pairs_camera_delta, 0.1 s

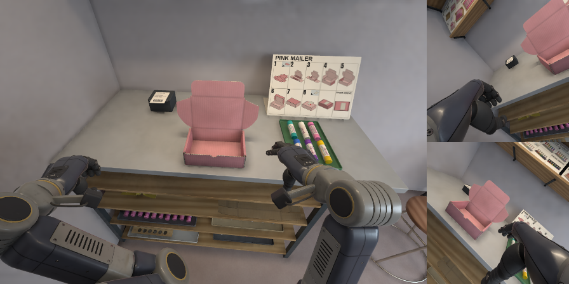R 172 81 513, -6 44 90, -16 -89 43, 96, tips 15 -12 123, 21 106 124, 4 107 125, -13 107 121, -27 101 104. L -308 100 492, -6 44 90, 15 89 -42, 29, tips 15 -25 124, 21 -69 125, 4 -68 125, -12 -69 122, -27 -71 109. Base. Head 0 42. Camera 1427, 0 -74 -67

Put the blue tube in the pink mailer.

R: position x=+0 y=+0 z=+1 rotation rx=+0.0 ry=-0.1 rz=+0.0 thumb thumb_x=+0 thumb_y=+0 thumb_z=+0 index index_x=+0 index_y=+0 index_z=+0 middle middle_x=+0 middle_y=+0 middle_z=+0 ring ring_x=+1 ring_y=+0 ring_z=+0 little little_x=-1 little_y=+3 little_z=-2 | L: position x=+0 y=+0 z=+1 rotation rx=-0.1 ry=-0.1 rz=+0.0 grip=-1 thumb thumb_x=+0 thumb_y=+0 thumb_z=+0 middle middle_x=+0 middle_y=+0 middle_z=+0 ring ring_x=+0 ring_y=+0 ring_z=+0 little little_x=+0 little_y=+0 little_z=+0 | base forward=+15 left=-55 turn_left=+2.4 | head pan=+0.1 tilt=+0.1
